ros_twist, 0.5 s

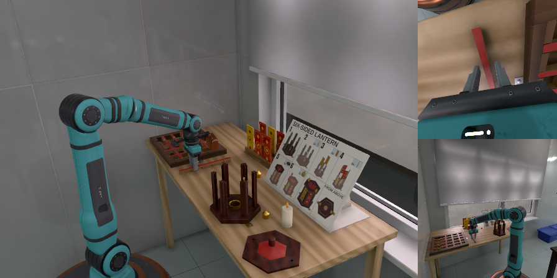R 568 149 25, 0 0 -100, 15 99 0, 33. Base. Camera -173 -1218 833, 48 78 -40, 84 -54 -6

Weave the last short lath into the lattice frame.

twist: {linear: {x: 0.000, y: -0.001, z: -0.007}, angular: {x: 0.00, y: 0.00, z: 0.00}}
gripper: {position: 0.000}
cmd_vel: {linear: {x: 0.000, y: 0.000}, angular: {z: 0.000}}
